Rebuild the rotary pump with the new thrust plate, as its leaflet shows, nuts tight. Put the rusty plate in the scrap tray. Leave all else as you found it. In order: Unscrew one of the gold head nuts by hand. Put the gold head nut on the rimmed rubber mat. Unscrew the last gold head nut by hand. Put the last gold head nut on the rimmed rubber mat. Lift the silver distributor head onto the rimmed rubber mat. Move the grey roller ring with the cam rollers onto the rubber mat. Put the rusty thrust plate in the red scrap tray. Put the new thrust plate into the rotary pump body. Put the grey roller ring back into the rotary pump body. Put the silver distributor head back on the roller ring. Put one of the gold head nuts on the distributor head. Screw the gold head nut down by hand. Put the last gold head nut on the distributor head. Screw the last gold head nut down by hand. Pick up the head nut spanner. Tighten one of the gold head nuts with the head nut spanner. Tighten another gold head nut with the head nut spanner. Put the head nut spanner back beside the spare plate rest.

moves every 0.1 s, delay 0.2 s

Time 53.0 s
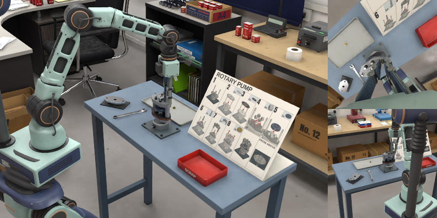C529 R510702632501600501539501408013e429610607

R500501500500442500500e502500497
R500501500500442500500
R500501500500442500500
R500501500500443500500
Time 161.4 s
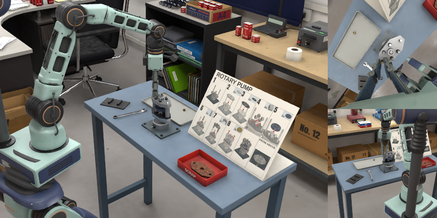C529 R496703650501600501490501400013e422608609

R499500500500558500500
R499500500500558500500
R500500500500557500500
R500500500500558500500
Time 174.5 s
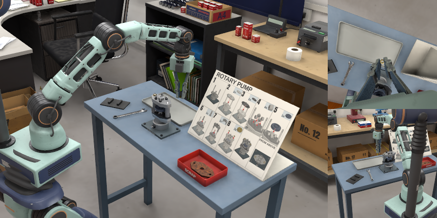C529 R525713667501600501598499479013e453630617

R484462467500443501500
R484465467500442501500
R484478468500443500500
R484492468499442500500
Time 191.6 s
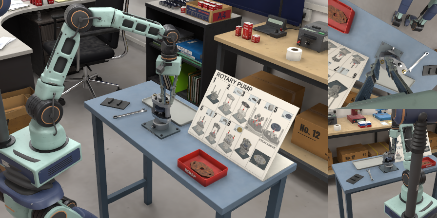C529 R510702632500600500400500508020e428611609

R500500500501443500500
R500500500500442500500
R500500500500442500500
R500500500500443500500e503499489
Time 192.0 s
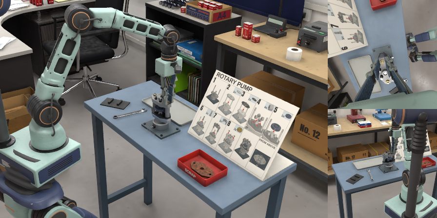C529 R510702632500600500430500429020e429610606

R500500500501442500500
R500500500501442500500
R500500500500442499500
R500500500500443499500
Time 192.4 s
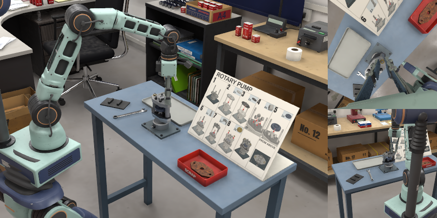C529 R510702632500600501511501401020e431610602

R500500500500443500500
R500500500500442500500
R500500500500442500500
R500500500500442500500
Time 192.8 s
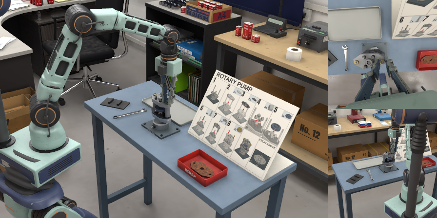C529 R510702632501600500583500445020e432610599

R500500500500442500500
R500500500500442500500
R500500500500443500500
R500500500501443500500
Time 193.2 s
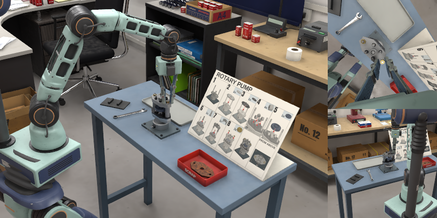C529 R510702632500600500595500530020e433610596

R500500500501442499500
R499500500500443499500
R499500500500442500500
R500500500500446500487
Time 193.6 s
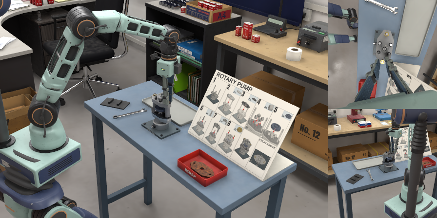C529 R510702632500600501539499592020e434610593

R501500500500467500500
R500500500500494500500
R500501500500525500500
R500501500500547500500
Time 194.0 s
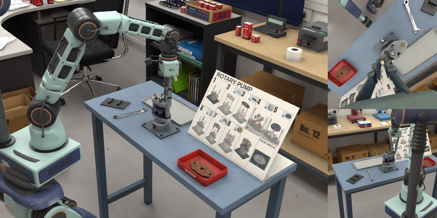C529 R510702632500600500478500598013e436611590

R500501500500556500500
R500501500500558500500
R500501500500558501500
R500501500500558501500
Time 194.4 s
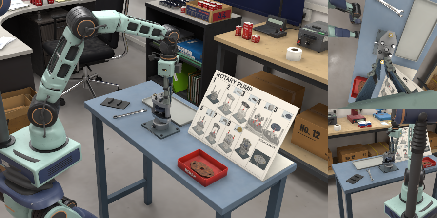C529 R510702632501600501546499589013e434610593

R500501500500557501500
R500501500499558500500
R500501500499558501500
R500501500500557501500e499500503
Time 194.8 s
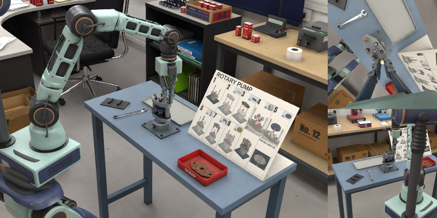C529 R510702632500600501598499521013e433610596

R500501500500558500500
R499500500500557500500
R499500500500558501500
R499500500500558501500
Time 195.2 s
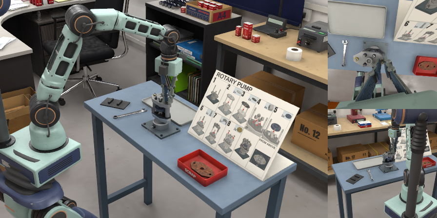C529 R510702632501600501578500438013e432610598

R499500500500558501500
R499500500500557500500
R499500500499557501500
R499500500500558501500
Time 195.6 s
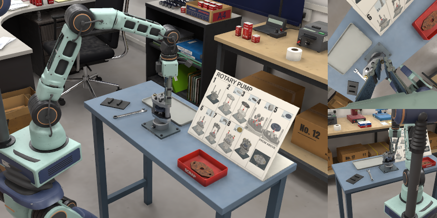C529 R510702632500600501502501400013e431610601

R499500500500558500500
R499500500500557500500
R500500500500558501500
R500500500500558501500
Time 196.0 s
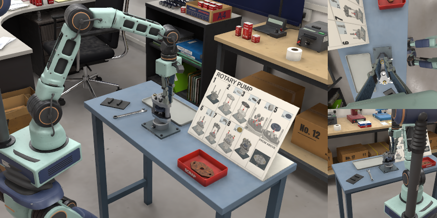C529 R510702632500600501424501435013e429610605

R500500500499558500500
R500500501499554500500
R500500500500533500500
R500500500500511500500
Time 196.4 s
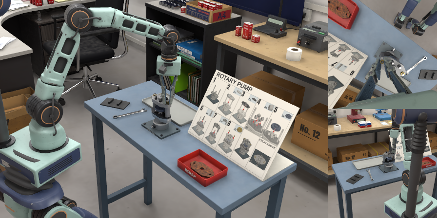C529 R510702632500600501401500517013e428611608

hold
hold
R500500500500499500510
R500500500500494500507
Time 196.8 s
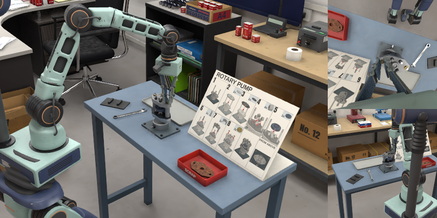C529 R510702632500600501406500535013e428611610

R500500500500474500500
R500500500500453500500
R500500500500444500500
R500500500501442500500
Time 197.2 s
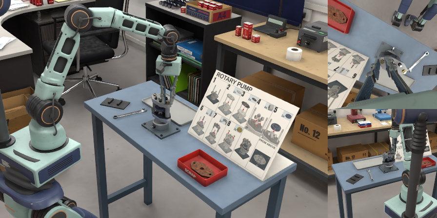C529 R510702632500600500400500508020e428611609

R500500500501442500500
R500500500500443500500
R500500500500443500500
R500500500500442500500
